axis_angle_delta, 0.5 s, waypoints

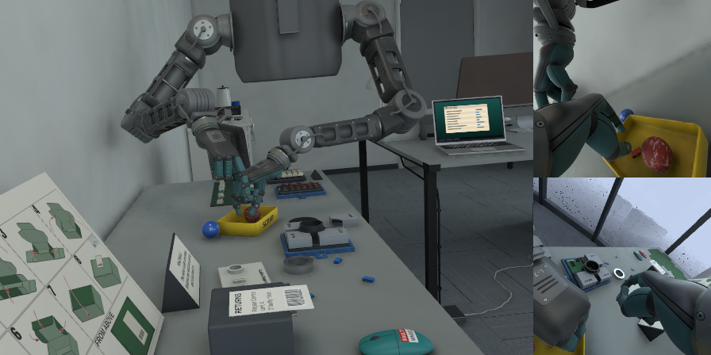R 503 -203 131, 0 0 -100, 88 47 0, 0, tips 33 78 94, 29 109 121, 5 40 64, -10 38 59. L 423 -170 53, 14 -26 -96, -43 85 -29, 9, tips 15 -30 124, 15 -64 125, 7 -43 74, -10 -41 66. Base. Camera 1639 -156 391, -98 4 -21, 5 100 -8

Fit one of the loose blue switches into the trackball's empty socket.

right position: 0.0 0.0 0.0; thumb: 0.0 0.0 0.1; index: 0.0 -0.1 0.0; middle: 0.0 0.0 0.0; ring: 0.0 0.0 0.0
left position: 0.0 0.1 3.1; rotation: 0.63 0.61 -0.49 0.1; gripper: 0.8; thumb: 0.0 -0.1 0.0; index: 0.0 0.0 0.0; middle: 0.0 0.0 0.0; ring: 0.0 0.0 0.0
base: 0.0 0.0 0.0
